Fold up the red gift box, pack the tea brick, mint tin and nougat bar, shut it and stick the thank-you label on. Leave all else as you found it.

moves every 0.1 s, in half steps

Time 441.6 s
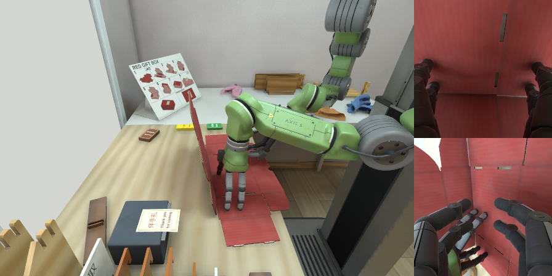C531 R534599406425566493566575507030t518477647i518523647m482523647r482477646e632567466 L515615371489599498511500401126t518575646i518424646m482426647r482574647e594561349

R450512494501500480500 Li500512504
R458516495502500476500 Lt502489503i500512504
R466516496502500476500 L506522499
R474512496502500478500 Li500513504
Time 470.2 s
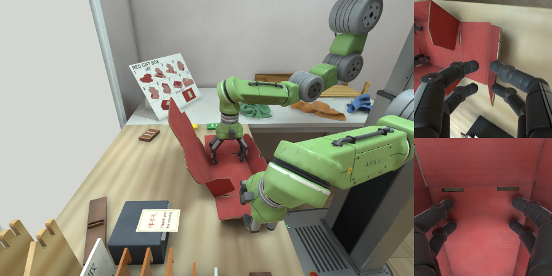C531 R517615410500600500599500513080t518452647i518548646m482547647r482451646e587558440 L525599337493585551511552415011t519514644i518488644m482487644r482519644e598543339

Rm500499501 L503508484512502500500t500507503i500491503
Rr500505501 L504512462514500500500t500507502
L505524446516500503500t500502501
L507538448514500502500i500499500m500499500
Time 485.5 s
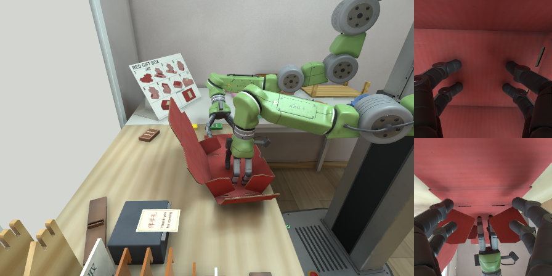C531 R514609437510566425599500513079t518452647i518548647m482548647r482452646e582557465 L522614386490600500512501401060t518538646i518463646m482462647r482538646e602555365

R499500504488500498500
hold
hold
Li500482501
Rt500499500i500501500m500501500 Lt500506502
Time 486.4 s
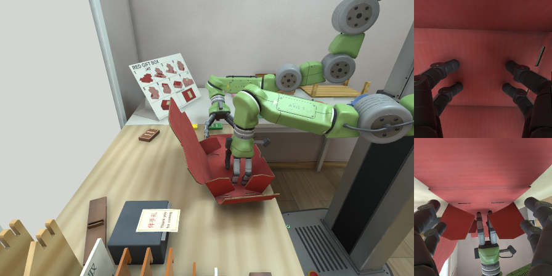C531 R514608437510562422599500513126t518425643i518573644m482573644r482427644e581557466 L522614386490600499512500401062t519538647i518460647m482462647r482538646e602555365

Rt500474484r500471484
Rt500490492 Li500486501
Rt500490492
Li500487501
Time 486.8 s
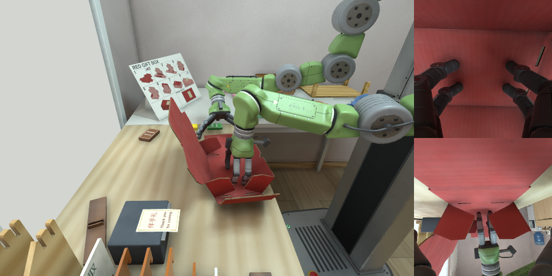C531 R514608437510562422599500513126t518404632i518601630m482601630r482399629e581557466 L522614386490600499512501401062t519538647i518460647m482462647r482538646e602555365

R498500500i500501499m500501499 Lt499505500
R498502498
R500506490 Li500488501
R501510480 Li500488502
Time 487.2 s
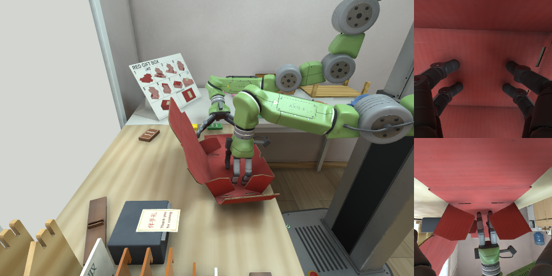C531 R514609437510562422599500513126t518399627i518602629m482602629r482399630e581557466 L522614386490600500512501401062t518538646i518460646m482462647r482538646e602555365

R502518466
R502522456 Lt500504501
R501520447 Li500489502
R503516446
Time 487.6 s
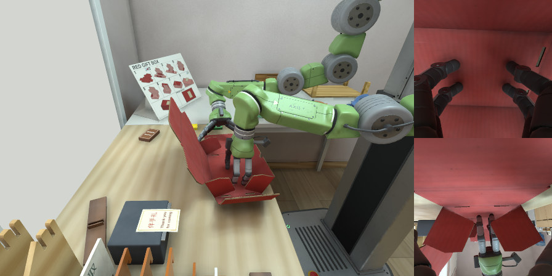C531 R515613428510562422599500513126t518399627i518602629m482602629r482399630e582560462 L522614386490600500512501401062t519539646i518460647m482462647r482538646e602555365

R505510448
R504504454 Lt499503502
R502500464 Li500490502
R503500472
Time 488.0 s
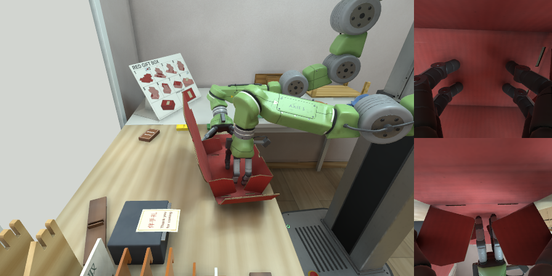C531 R516614418510562422599500513126t518399627i518602629m482603628r482399629e584562459 L522614386490600500512501401062t518538647i518460647m482462647r482538646e602555365

R500498488r500498499
R498500500 Li500490501
R497500508m500498501r500499499 Lt499501500
R496500511
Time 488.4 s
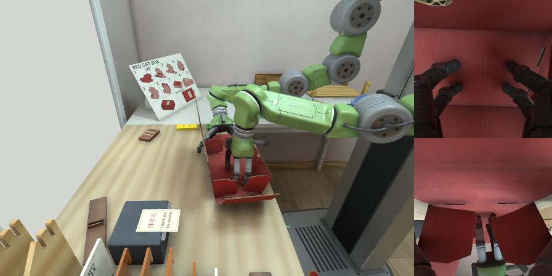C531 R516614418511561422599500514126t518399627i518602629m482603628r482397628e584561459 L522614386490600499512501401062t518539647i518461647m482462647r482538646e602555365

Rr500501500 Lt500502500
R497500504500502500500
Rm500503498 Li500492501
Li500493501
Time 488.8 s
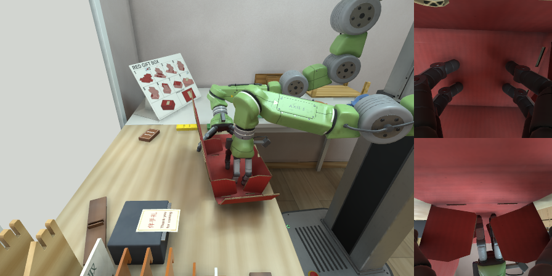C531 R516613420510562422599500512126t518399627i518602629m482600630r482400630e584561459 L522614386490600500512501401062t518538646i518460646m482462647r482538646e602555365

Li500493502
hold
Rt500506505i500493504m500493504r500507504 Li500494502
Rt500512509i500487508m500487508r500512508
Rt500511509i500487508m500487508r500513508 Lt499501501
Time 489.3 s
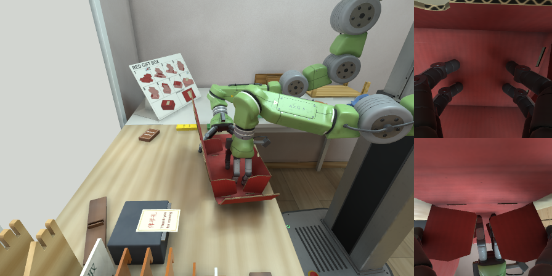C531 R516613420510562422599500512126t518407634i518593634m482595633r482407635e584561459 L522614386490600500512501401062t519538646i518460646m482462647r482538646e602555365

Rt500512509i500488508m500502499r500507505 Li500494502
Rt500511508i500489508r500497498
Rt500511507i500489507 Li500495502
Rt500500499i500496501m500493504r500509504
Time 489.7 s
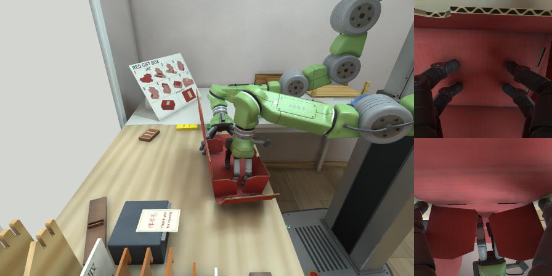C531 R516613420510562422599500512126t518419642i518582642m482598632r482407635e584561459 L522614386490600500512501401062t518538646i518461646m482462647r482538646e602555365

Rt500510503i500480506m500475512r500529513
Rt500523506i500461508m500457516r500548515
Rt500531507i500450506m500449513r500555510 Li500496502
Rt500526505i500453504m500457507r500550506 Lt500500501
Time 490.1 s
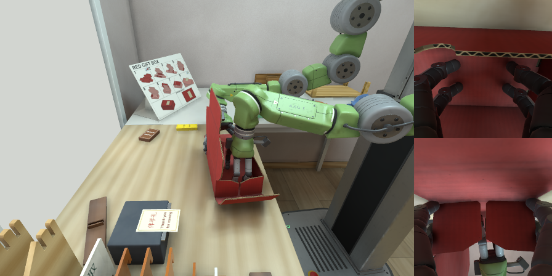C531 R515613420510562422599500512119t518432646i518567647m482578642r482424643e584561459 L522614386490600500513501401062t518539646i518461647m482462647r482538646e602555365

Rt501513503i500470504m500469507r500538507
R503506496t501504502i500482504m500481506r500526507
Rt501496499i500495502m500493503r500513505 Li500496502
R503504496t501492497i500502500m500500501r500507503 Lt500499501
Rt501490496i500506498m500503499r500503502
R501502496t501489496i500509497m500505498r500501501 Li500497502
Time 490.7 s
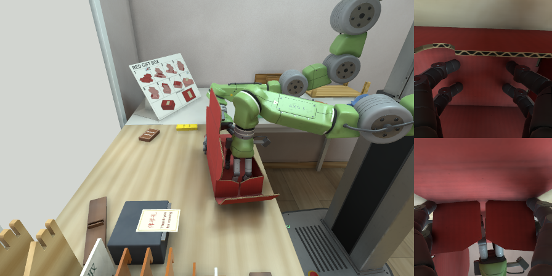C531 R515613420510562422599500512124t518428645i518568647m482580641r482422643e584561459 L522614386490600500512501401062t518539647i518461647m482462647r482538646e602555365

R503500496t501492497i500511496m500506497r500499500
Rt500500502i500508499m500498503r500502502
R500498498i500504500m500492506
Ri500500501m500489507r500506504
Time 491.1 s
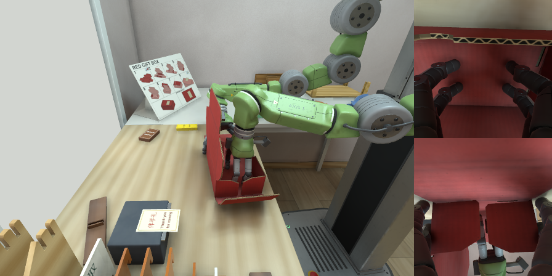C531 R515612420510562422599500512126t519421644i518579644m482584641r482418642e584561459 L522614386490600500512501401062t519539647i518461647m482462647r482538646e602555365

Rm500489507r500507504 Li500498501
Ri500499500m500490505r500508504
R500500498500500500500m500490505 L498500498500500500500t499498501
Rm500489505r500509505
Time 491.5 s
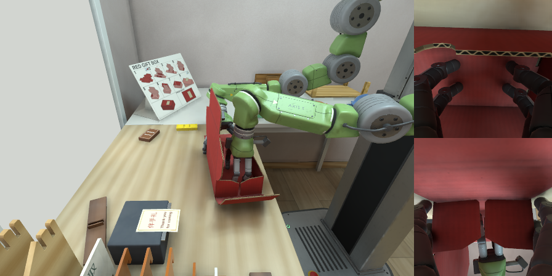C531 R515612420510561422599499512126t518422645i518578645m482581644r482418643e584561460 L522614386491600499512501401062t518538647i518460647m482462647r482538646e601554365

Rm500489505r500510505 Lt500499500i500499501
R502500498m500488505r500511505 Li500502500
Rm500487505r500512505 Lt500501499i500503499
Rr500513505 L504502499
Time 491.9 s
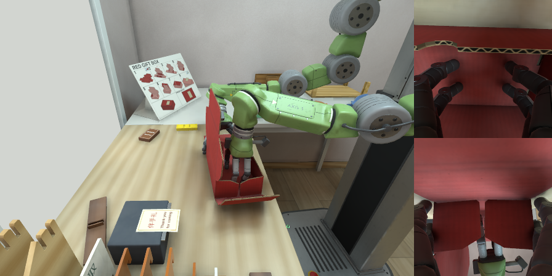C531 R515612420510561422599499512126t518422645i518578645m482580644r482419643e584561459 L521614386491600500512501401062t518537647i518460647m482462647r482538646e602555365

Rm500487504r500513505 Lt500500499i500503499
Rm500486504r500514505 L502496498t501496500i500504500m500504500r500496500
L504480499t501490500i500509500m500510500r500491500
Rm500486505r500514505 L506458499t500488500i500512500m500512500r500488500
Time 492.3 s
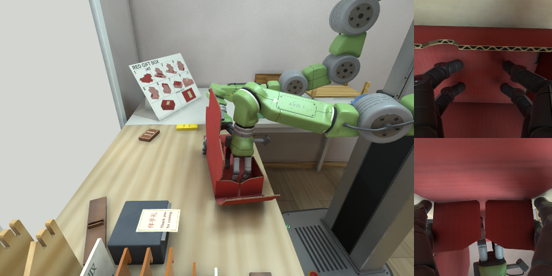C531 R515612420510561422599499512126t518422645i518578645m482579643r482420644e584561459 L521613386490600500512501401053t519534647i518465647m482466647r482535646e602554365

Rr500514505 L509430497500500502500t500488500i500512500m500512500r500488500
Rm500485506r500515505 L510412490t500495500i500510500m500505500r500490500
L513412474t500496500i500505500m500505500r500496500
Rr500515506 L512422451498500500500t500497499i500504499m500504499r500497499
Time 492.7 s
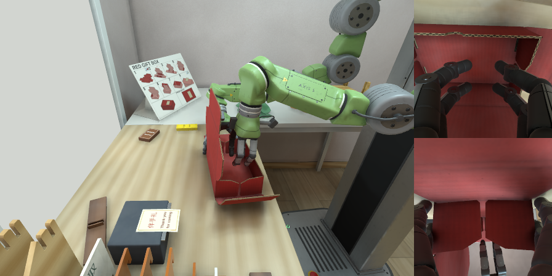C531 R515612420510561422599499512126t518422645i518578645m482579643r482421643e584561459 L523596383489599500512501401030t519523647i518477647m482476647r482522646e604548364

Rm500484506r500515506 L513438425t500485495i500519493m500521493r500482493
L514456407t500499500i500501500m500501500r500499500
Rm500483507r500516506 L516468397500500498500r500503502
L516478393501500496500m500491503
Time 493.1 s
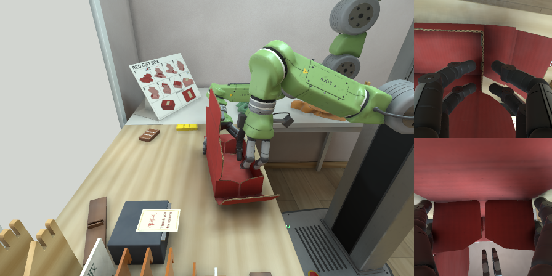C531 R515612420510561422599500512126t518422645i518578645m482580644r482421644e584561459 L526585362489599500512501401023t519520646i518481646m482481646r482519646e607544359

Rm500482507r500517506 L515486391501500494500
L514492395503500494500
Rm500481507r500517507 L512496405511500496500
Rr500517507 L508500418523500496500
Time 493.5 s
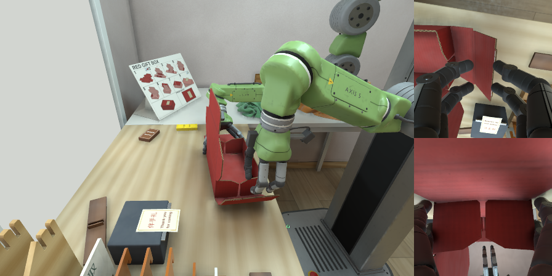C531 R515612420510561422599499512126t518422645i518578645m482580644r482421644e584561459 L529583341493600507512508401026t519521646i518479646m482479646r482521647e606544352

Rm500480507r500518507 L501504433535500498500
L497506445544500502500
Rm500480507r500519507 L496506451550502503500
Rm500479507r500520507 L498510455552502503500
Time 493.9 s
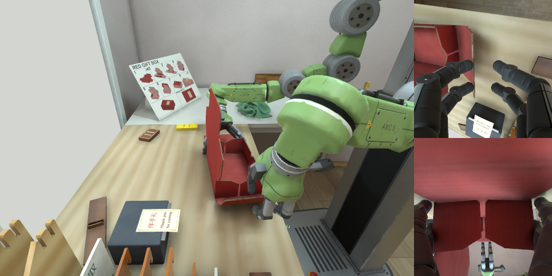C531 R515612420510561422599500512126t518422645i518578645m482579644r482420644e584561459 L528585331493593536511536407026t519521646i518479646m482479646r482521647e601540341

L499520459552500503500
L500532467552500505500
Rm500478507r500521507 L500542478550500506500
L502548486544500505500
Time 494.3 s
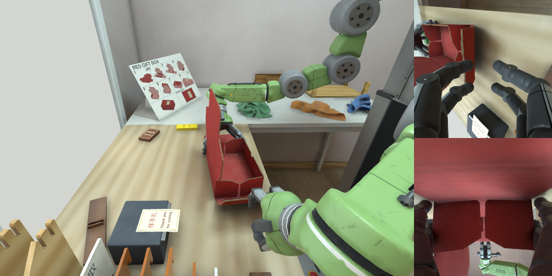C531 R515612420510561422599499512126t518422645i518578645m482579644r482421644e584561459 L528592324491569572508572432026t519521646i518479646m482479646r482521647e595539328

Rr500522507 L503540492534498506500
L502524498520498503500
Rm500477507 L502510500508500501500
Rr500522507
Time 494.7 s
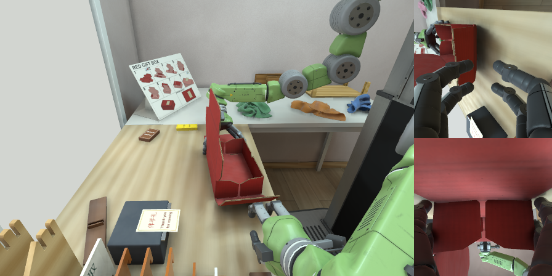C531 R515612420510561422599499512126t518422645i518578645m482579644r482421644e584561459 L528596323490558581507581442026t519521646i518479646m482479646r482521647e592541321

Rm500477508
Rr500523508
Rm500477508
Rm500476508 Le507538507
Rr500524508 L504498503
Rm500475508
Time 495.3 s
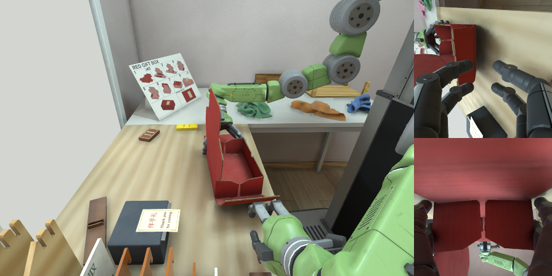C531 R515612420510561422599499512126t518422645i518578645m482579644r482421644e584561459 L528596324490559580507581442026t519521646i518479646m482479646r482521647e592541322

Rr500525508
hold
Rm500474508 L502500500
Rr500526508
L502508502502500500500
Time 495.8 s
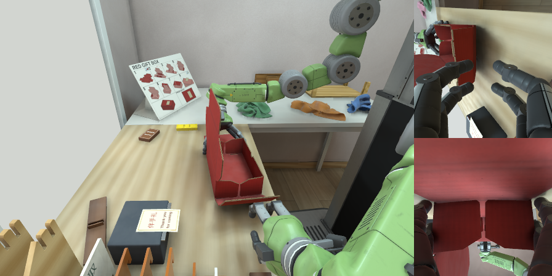C531 R515612420510561422599499512126t518422645i518578645m482579644r482421644e584561459 L528597324490559580507581442026t519521646i518479646m482479646r482521647e592541322

L501520508506500501500
Rm500473508 L499532520512498502500
Rr500527508 L496538536518498503500
L494530556522500504500
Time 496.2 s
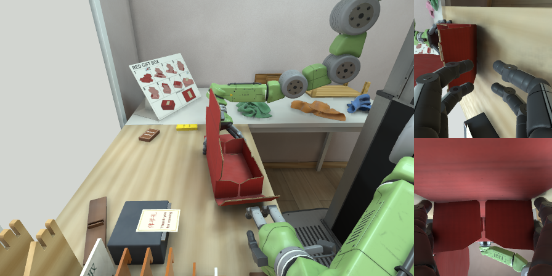C531 R515612420510562422599499512126t518422645i518578645m482579644r482421644e584561459 L527604329489549586506587451026t519521646i518479646m482479646r482521647e591546321

R502500500 L491516574522500504500
Rm500472508r500527509 L492500582518500501500
Rr500528509 L494488584516500501500
L492478582
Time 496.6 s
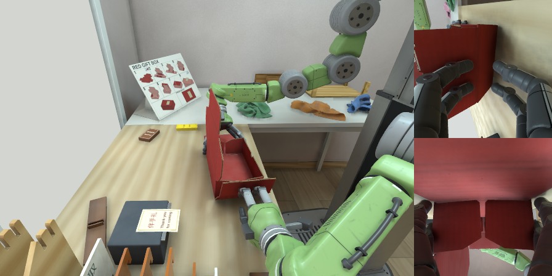C531 R515612420510561422599499512126t518422645i518578645m482579644r482421644e584561459 L525604345489539592505592462026t519521646i518479646m482479646r482521647e591549328

Rm500472508 L493474578
Rr500529509 L494472570492500501500
Rm500471508 L494476560478500498500
Rr500530509 L494484546464500496500i500499501
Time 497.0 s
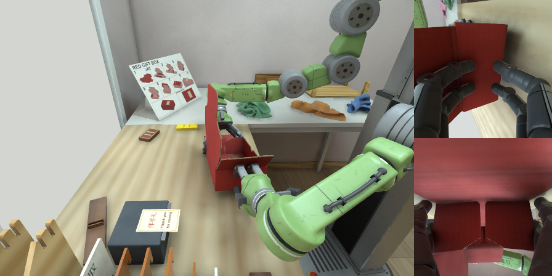C531 R515612421510561422599499512126t518422645i518578645m482579644r482420644e584561460 L523598360489547587506588453022t519521646i518483645m482482645r482521647e597549337

L497492532452498496500
Rr500531509 L498500526446496497500i500494503m500495503
Rm500470509 L498504526444496496500i500492503m500493503
Rr500532509 L495508528443494500500i500489504m500491503
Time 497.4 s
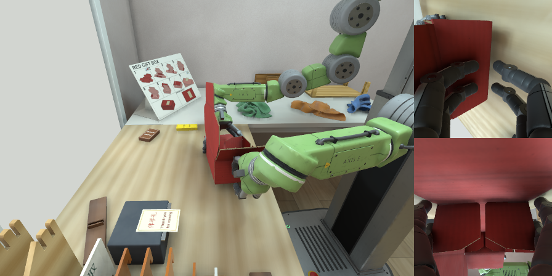C531 R515612422510561421599499512126t518422645i518578645m482579644r482420643e584561460 L522597361487576564509565425018t519521646i518487644m482485645r482521647e603547345

L493512527442492506500i500487504m500489503
Rr500533509 L493514527443488513500i500485504m500488503
L493514527446486519500i500482505m500486503
Rm500469509 L493516529449488528500i500477505m500484503
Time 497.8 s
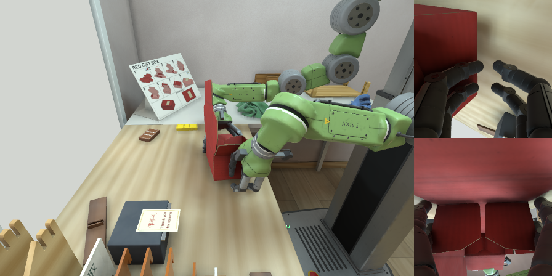C531 R515613423510560421599499512126t518422645i518578645m482579644r482421643e584561461 L521598361476590537511540409012t519521646i518493643m482486646r482521647e611549352

Rt500501500r500533510 L493522529451488534500i500473506m500482503
Rm500469510 L493534531452486541500i500471506m500483502
Rm500468510r500534510 L494538534452486544500i500468505m500482501
R500500498500500500500 L504498503506502491500i500465505m500483501
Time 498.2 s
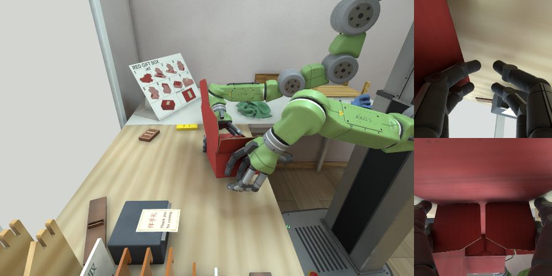C531 R515613424511559420599499513126t518422645i518578645m482580643r482421643e583560461 L518598360449585513509520402016t519521646i518489646m482479647r482521647e626556356

Rm500466511r500535510 Li500466503m500486501
Rm500465511 Li500467502m500490501
Rm500464511 Lm500504499
Rm500463511 Lm500506499
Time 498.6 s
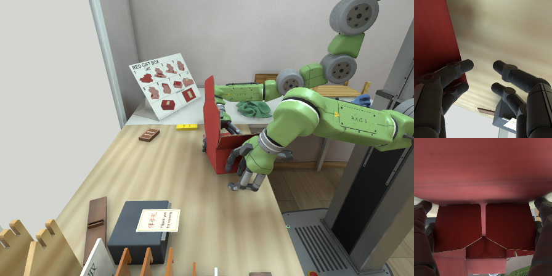C531 R515613425511558419599500513126t518422645i518578644m482581643r482422644e582560462 L519597360460589524509530405026t519521646i518479647m482472647r482521647e619553355

Rm500462511 Li500474500m500507499
Lm500506499
Rt501500500m500462511 Lm500504500
Rm500461511 Li500474501
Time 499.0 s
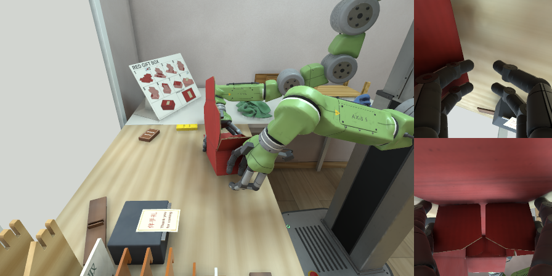C531 R515613425511559420599500513126t519422644i518578644m482580643r482422644e583560462 L519597360460589523509528405025t519521646i518480646m482478647r482521647e620553355

L499504508
Rm500460511r500534510
L501506508500498498500
Rt500501501m500460511r500535510 L505512507502496498500i500474502
Rm500460510r500536510 L507522505505496497500i500473502
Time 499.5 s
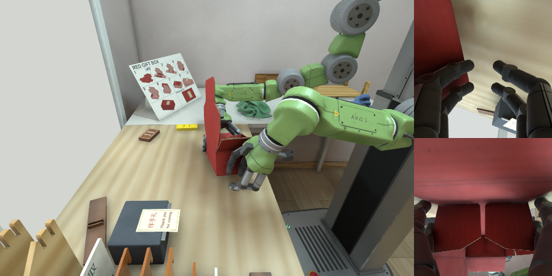C531 R515613425511559420599500513126t519422644i518578644m482579644r482421644e583560462 L519597360461589524509529405025t519521646i518480646m482479647r482521647e620553355

Rm500459510 L511532504507494493500
Rt500502500r500537509 L514538500514496490500
L515544494519500485500
R502500490502504500500m500459510 L517544487525506482500
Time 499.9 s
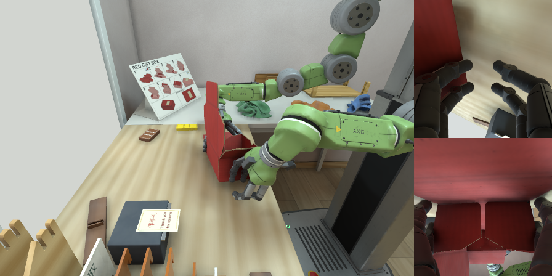C531 R515612425512559420599500514126t519423645i518578644m482579644r482422644e582560462 L522604359467589533513538409029t519521646i518476647m482479647r482521647e618554353

Rr500537509 L516538478532510479500
L516532464536512480500i500484501
Rt500499500 L517520450537514484500i500492501
Rm500459510 L515508438539514488500i500501500
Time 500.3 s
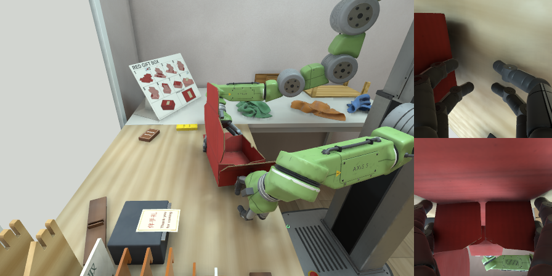C531 R515612424511559420599500514126t519423645i518578644m482579644r482422644e583560461 L525610354481582554512557419047t519521646i518458649m482479647r482521647e607553346

L514500431536510494500i500512499
L514494429529506497500i500519498
Rm500458509r500538509 L514490429522502500500i500517498
L512484433518500501500i500511499
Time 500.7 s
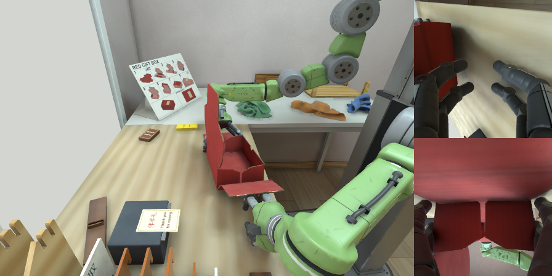C531 R515612424510560420599500513126t519422645i518578644m482579644r482422644e583561461 L528609338488565576509576436032t519521646i518473647m482479647r482521647e598549332

L511480437512500502500i500506499
L509478449508500501500
Rm500459509 L506484465
Rr500539509 L503490480
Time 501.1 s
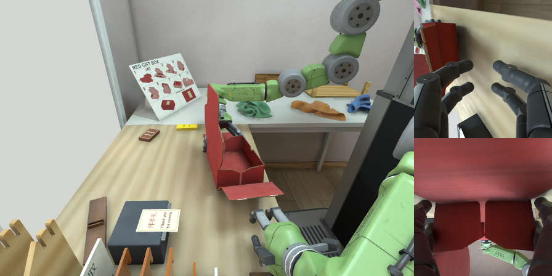C531 R515612424510560420599500513126t519422645i518578644m482578644r482421644e583561461 L530606327488559580509581442026t519521646i518479647m482479647r482521647e594545324

L503494494
L502496500
hold
hold
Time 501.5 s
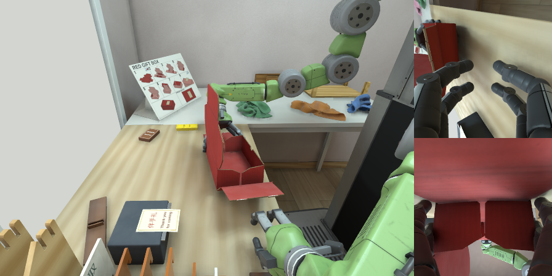C531 R515612424510560420599500513126t519422645i518578644m482578644r482421644e583561461 L530605325488559580509581442026t519521646i518479647m482479647r482521647e594545323

Rr500540508 L502480502492500499500t500506500i500494500m500494500r500506500e506500511
L501458504484500499500t500507500i500493500m500493500r500507500e516500525
L500432510470500497500e522494538
L501416516461500493500
